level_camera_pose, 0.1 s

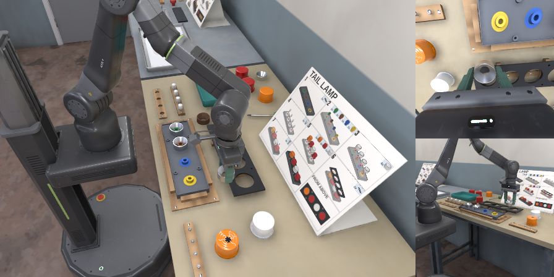R 52 673 572, 0 100 0, -25 0 97, 50. Base. Camera 760, 0 69 73, 100 0 0
R513668393500600500475500597050 B500500500

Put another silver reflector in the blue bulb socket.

R503668401500600500475500597045
